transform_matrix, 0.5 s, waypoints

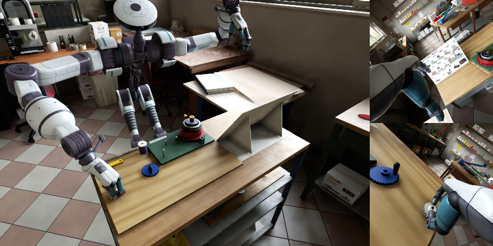R 841 -402 23, 6 2 -100, 91 41 6, 8, tips 24 38 133, 26 77 135, 9 55 79. L 476 483 424, 0 0 -100, -100 0 0, 119, tips 21 14 152, 30 -130 154, 6 -130 154. Base. Camera 1467 -424 746, -72 41 -56, 49 87 0
right matrix: -0.411 0.910 0.055 0.841 0.912 0.410 0.021 -0.402 -0.004 0.059 -0.998 0.023; gripper: 0.008; thumb: 0.024 0.038 0.133; index: 0.026 0.077 0.135; middle: 0.009 0.055 0.079
left matrix: 0.001 -1.000 -0.001 0.476 -1.000 -0.001 0.000 0.483 0.000 0.001 -1.000 0.424; gripper: 0.119; thumb: 0.021 0.014 0.152; index: 0.030 -0.130 0.154; middle: 0.006 -0.130 0.154
base: 0.000 0.000 0.000

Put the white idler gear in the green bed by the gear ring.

right matrix: -0.402 0.914 0.046 0.828 0.915 0.402 0.019 -0.376 -0.001 0.050 -0.999 0.052; gripper: 0.000; thumb: 0.026 0.052 0.127; index: 0.029 0.062 0.128
left matrix: 0.001 -1.000 0.000 0.477 -1.000 -0.001 -0.001 0.483 0.001 0.000 -1.000 0.423
